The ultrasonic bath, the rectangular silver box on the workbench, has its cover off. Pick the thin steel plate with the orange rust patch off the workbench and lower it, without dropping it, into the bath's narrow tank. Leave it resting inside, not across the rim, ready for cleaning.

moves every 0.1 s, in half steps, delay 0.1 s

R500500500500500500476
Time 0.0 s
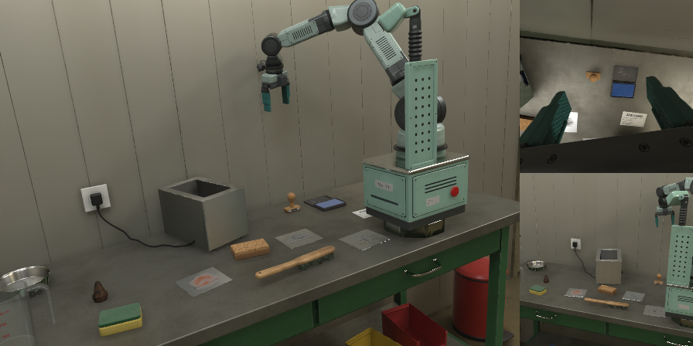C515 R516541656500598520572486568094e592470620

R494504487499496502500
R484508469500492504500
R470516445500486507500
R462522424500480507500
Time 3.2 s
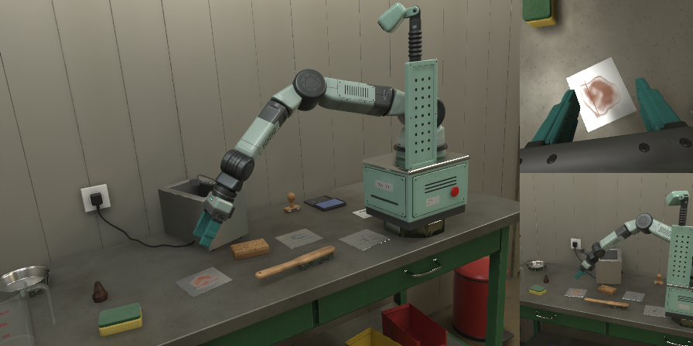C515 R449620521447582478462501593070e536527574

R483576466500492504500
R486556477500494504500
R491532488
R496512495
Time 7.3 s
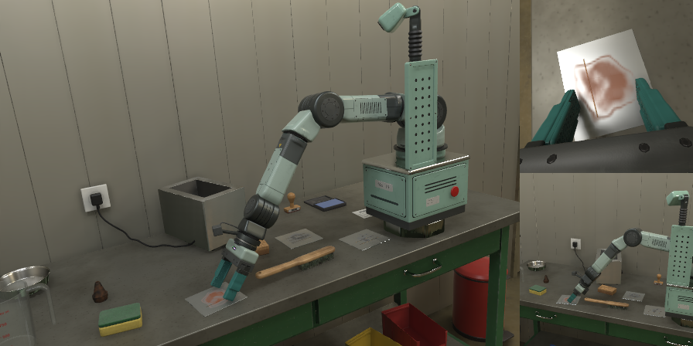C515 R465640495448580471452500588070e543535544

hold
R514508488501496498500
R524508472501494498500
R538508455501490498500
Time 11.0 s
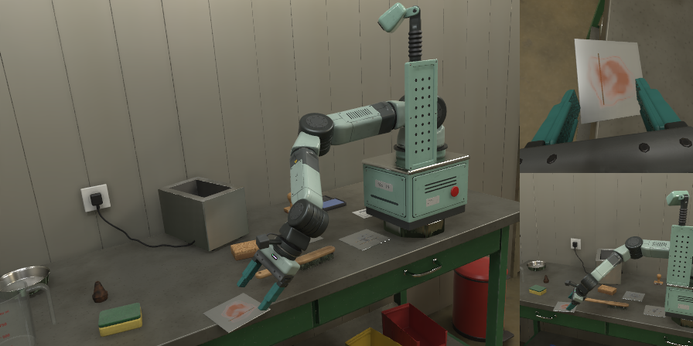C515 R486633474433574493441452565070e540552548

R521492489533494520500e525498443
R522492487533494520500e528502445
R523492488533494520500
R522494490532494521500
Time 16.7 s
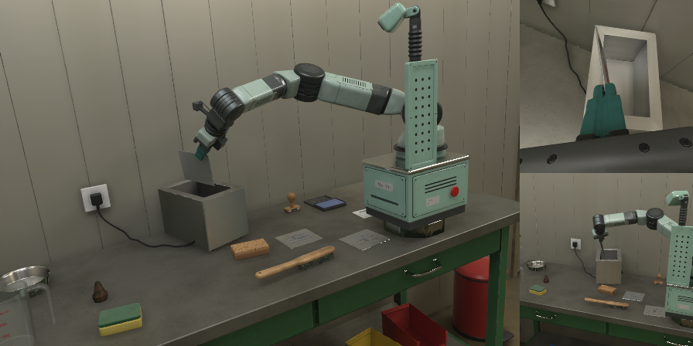C515 R448565575453571553559481578002e539519597

R474502571479522504500
R480500553484516504500
R485500537491512504500
R491500518496506502500
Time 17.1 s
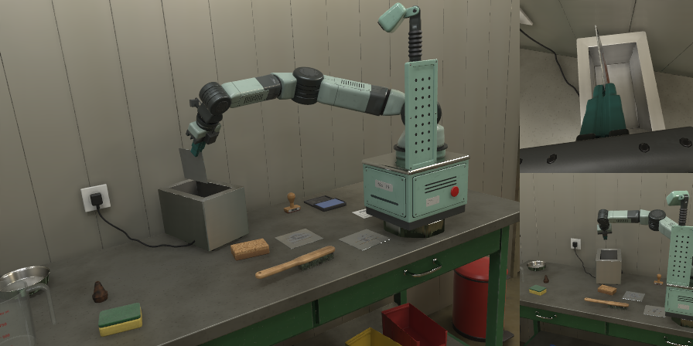C515 R443565588459577549571493571002e539521599

R499500506499502502500
hold
hold
R498516499
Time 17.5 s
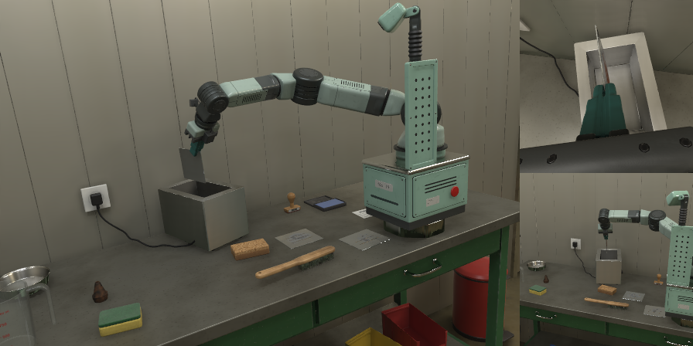C515 R443566590459577549572495569002e539521600

R497540498
R496564495500500500500e491538504
R496576495
R496588495
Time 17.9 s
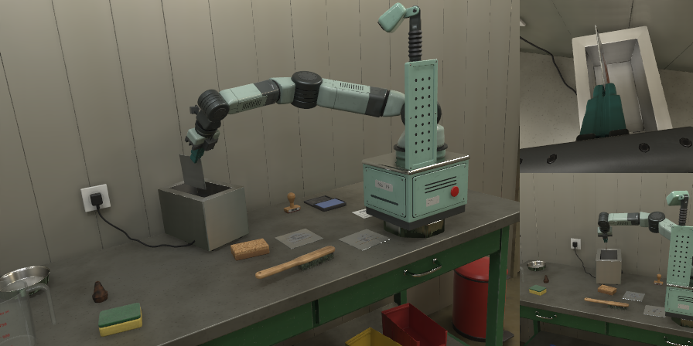C515 R442576589459577548572495569002e537528600

R494586494
R495582492e491548492
R497576493
R498558496
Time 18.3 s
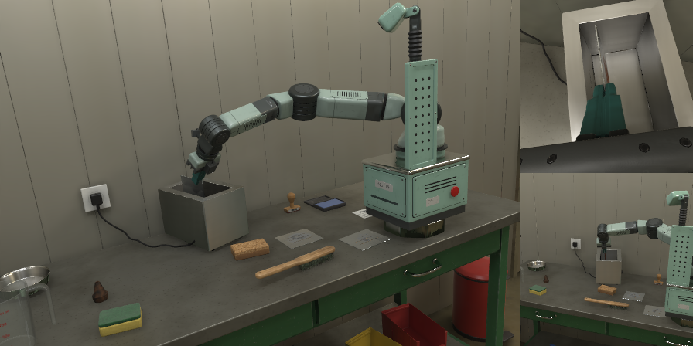C515 R441594588459577548572495569002e535537599

R498538499
R500526500
R500520500
R500510500
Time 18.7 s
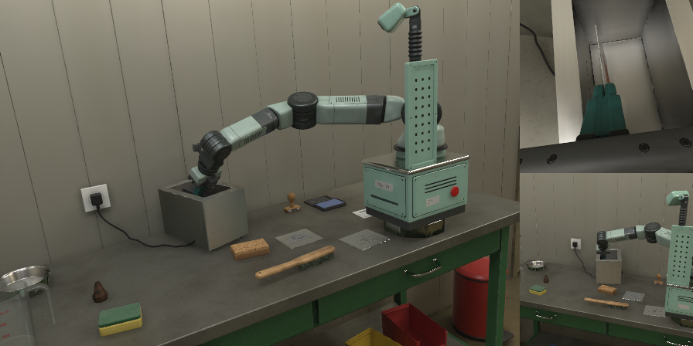C515 R441602588459577549572495569002e534541598

hold
hold
R501504498498500499511
R501500498
R501488498
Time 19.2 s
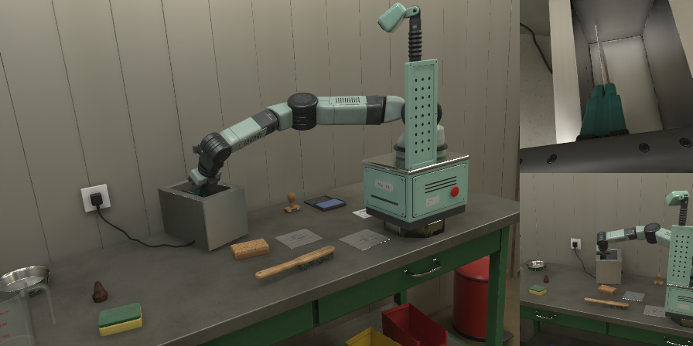C515 R441603588460578548572495569013e534541598

R500476500
R498470499
R497468498e501490498
R495462497e500490496
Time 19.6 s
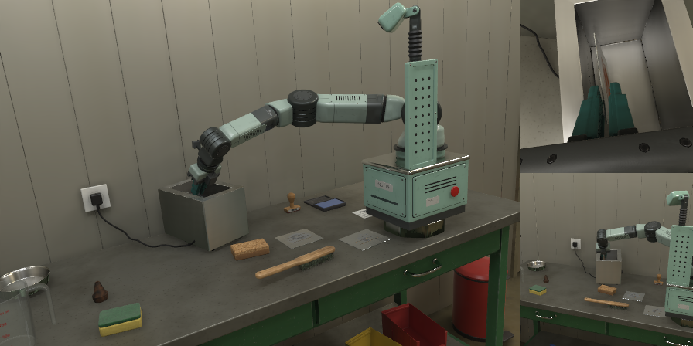C515 R440597588459578548572495569013e535538598

R497460498
R499458497
R500462500
R500478500
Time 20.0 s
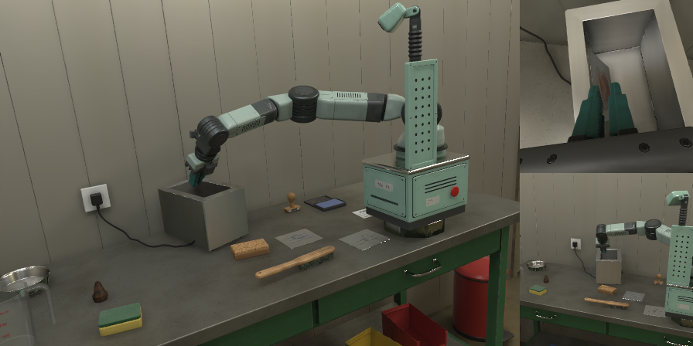C515 R440588587460578548572495569013e535534597

hold
hold
R500500500
R500498500502500501540
R508486498502500501540
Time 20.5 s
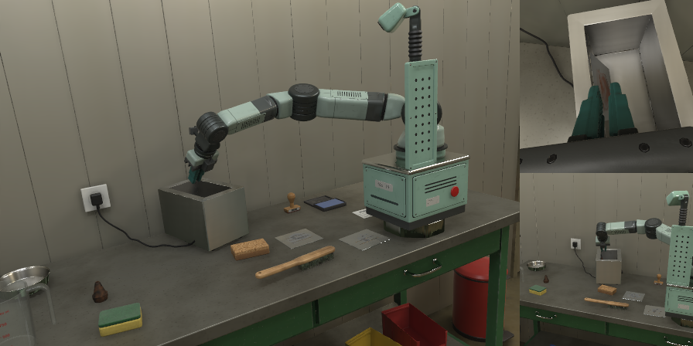C515 R440587587459578548572495569013e535533597

R518470497500500500540
R528450496500500500540
R536436494500500500540e516456528
R540432491498500499540e519456527
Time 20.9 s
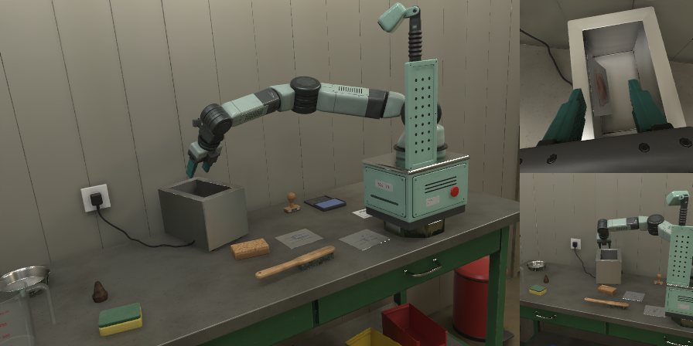C515 R446577586459577548572495569069e538525602

R536438494e517458522
R528452496
R520468498
R510482499
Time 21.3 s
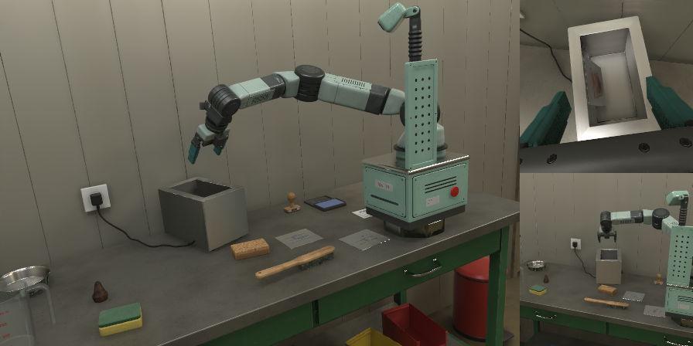C515 R452567585459578548572495569094e541518606

hold
hold
hold
hold
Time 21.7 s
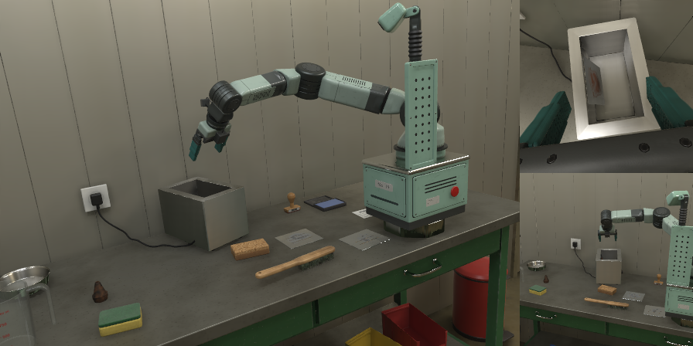C515 R452566585459578548572495569094e541517606

hold
hold
hold
hold
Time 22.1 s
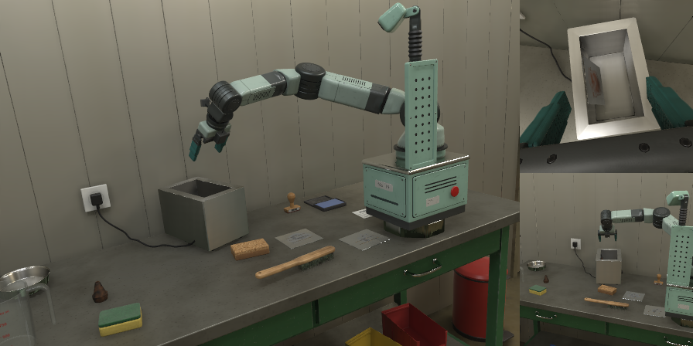C515 R452566585459578548572495569094e541517606

hold
hold
hold
hold
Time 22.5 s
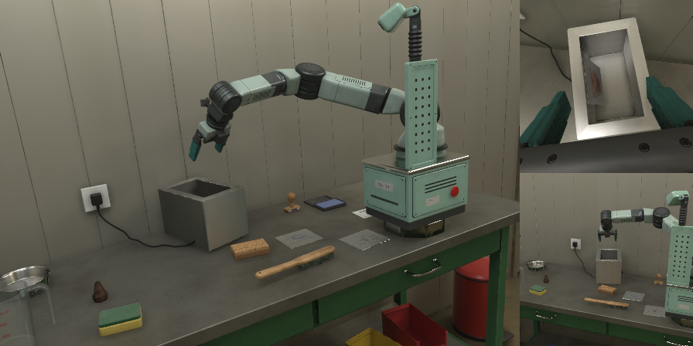C515 R452566585459578548572495569094e541517606

done
